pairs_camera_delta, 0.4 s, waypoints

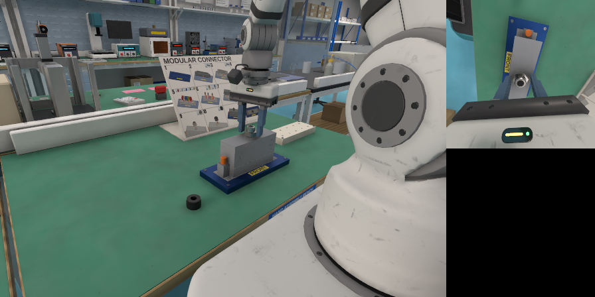R 72 -51 647, -4 90 43, -85 -26 47, 41. Base. Camera 346, 4 -91 -42

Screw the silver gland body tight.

position x=+0 y=+0 z=+0 rotation rx=+0.0 ry=+0.0 rz=+0.0 grip=-40 | base forward=+0 left=+0 turn_left=+0.0
